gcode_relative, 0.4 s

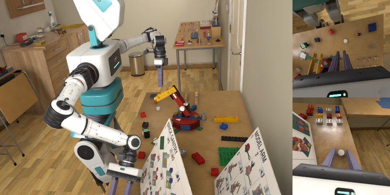R 268 -639 818, -18 -68 -71, -97 25 1, 44. L 350 162 985, -5 -5 -100, 4 100 -5, 14. Base. Camera 588 -1322 1607, -20 88 -42, 98 17 -10

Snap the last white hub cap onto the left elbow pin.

T1 G91 G1 X-0.1 Y-0.2 Z-0.4 A-0.1 B0.1 C0.0 S38.5
